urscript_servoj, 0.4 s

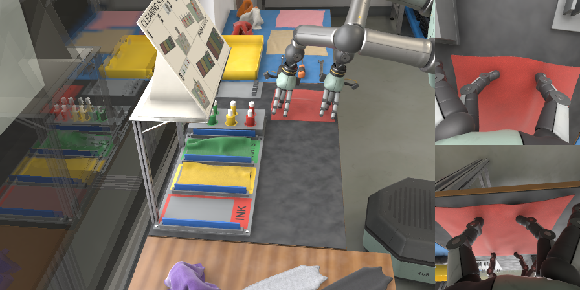R joints 112 -7 -113 96 -63 5 93, 490 104 18, 24 4 -97, -17 99 0, 59, tips 0 -54 147, 23 103 128, 0 23 147, -23 103 128. L joints 106 16 -119 76 -65 8 -109, 675 130 18, 24 5 -97, 18 -98 -1, 65, tips 0 61 146, 23 -103 128, 0 -21 147, -23 -103 128. Torso joints 604. Base. Camera 301 1889 1097, 29 -76 -58, -95 -31 -7
servoj([1.9493, -0.1140, -1.9789, 1.6803, -1.0975, 0.0796, 1.6262]) # right
rq_move(137) # right
set_thumb([0.000, -0.054, 0.147]) # right
set_index([0.023, 0.103, 0.128]) # right
set_middle([0.000, 0.023, 0.147]) # right
set_ring([-0.023, 0.103, 0.128]) # right
servoj([1.8501, 0.2736, -2.0822, 1.3204, -1.1371, 0.1310, -1.9037]) # left
rq_move(124) # left
set_thumb([0.000, 0.061, 0.146]) # left
set_index([0.023, -0.103, 0.128]) # left
set_middle([0.000, -0.021, 0.147]) # left
set_ring([-0.023, -0.103, 0.128]) # left
set_torso([0.604])
set_base([0.000, 0.000, 0.0000])

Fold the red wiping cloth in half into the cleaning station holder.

servoj([1.9412, -0.1104, -1.9822, 1.6778, -1.0867, 0.0752, 1.6214]) # right
rq_move(167) # right
set_thumb([0.000, -0.046, 0.148]) # right
set_middle([0.000, 0.020, 0.147]) # right
servoj([1.8442, 0.2696, -2.0865, 1.3136, -1.1379, 0.1329, -1.9067]) # left
rq_move(167) # left
set_thumb([0.000, 0.047, 0.148]) # left
set_base([0.000, 0.000, -0.0001])
